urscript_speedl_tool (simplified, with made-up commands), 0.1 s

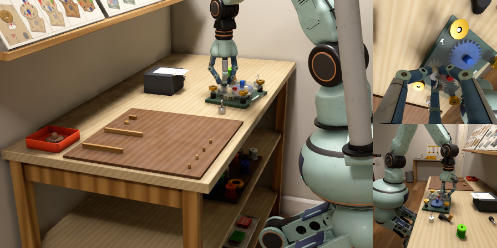R 123 490 1694, 0 100 0, 88 0 -47, 17, tips 0 -15 146, 15 9 146, -15 9 146. Base. Camera 554, 0 36 93, 100 1 0

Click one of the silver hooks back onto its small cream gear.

speedl(in_tool([0.000, 0.001, -0.020, 0.00, 0.00, 0.00]), a=5)
rq_move(251)
set_thumb([0.000, 0.000, 0.000])
set_index([0.000, 0.000, 0.000])
set_middle([0.000, 0.000, 0.000])
set_base([0.000, 0.000, 0.00])
